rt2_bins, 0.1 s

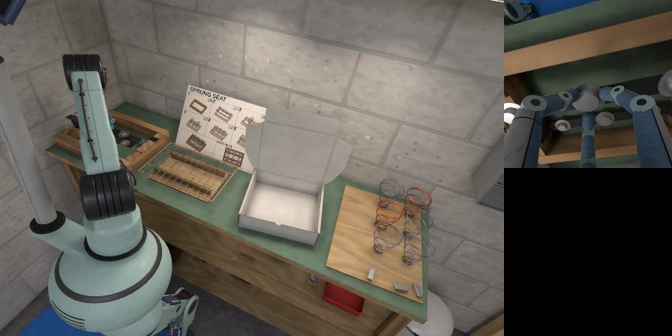R 378 488 888, -1 -1 -100, 68 73 -1, 34, tips 0 -22 147, 23 13 147, -23 14 147. Base. Camera -366 -514 1715, 69 26 -67, 41 -91 7

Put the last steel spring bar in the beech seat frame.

0 128 131 124 128 128 128 220 128 128 128 128 128 128 128 128 128 128 128 128
